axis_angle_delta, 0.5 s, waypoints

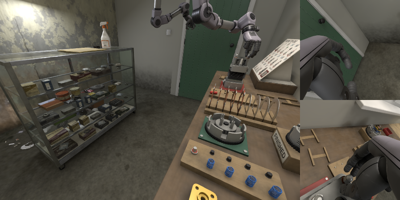R 398 -411 1036, 0 0 -100, -32 -95 0, 23, tips 14 27 124, 22 65 126, 5 65 125, -12 41 58, -28 40 53. L 431 315 1197, 0 0 -100, -100 0 0, 13, tips 15 -27 109, 23 -66 110, 5 -43 74, -11 -40 66, -27 -37 59. Base. Camera -475 -995 1143, 30 84 -46, 94 -33 1

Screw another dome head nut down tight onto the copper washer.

right position: -0.2 0.1 -0.1; rotation: 0.00 0.00 1.00 65.3; gripper: 2.5; thumb: 0.1 0.0 0.0; index: 0.0 0.1 0.0; middle: 0.0 0.2 0.0; ring: 0.0 -0.1 0.8; little: 0.0 -0.1 0.5
left position: 0.0 0.0 0.0; gripper: 1.3; thumb: 0.0 0.0 -0.1; index: 0.0 0.0 0.0; middle: 0.0 0.0 0.0; ring: 0.0 0.0 0.0; little: 0.0 0.0 0.0
base: 0.0 0.0 0.0
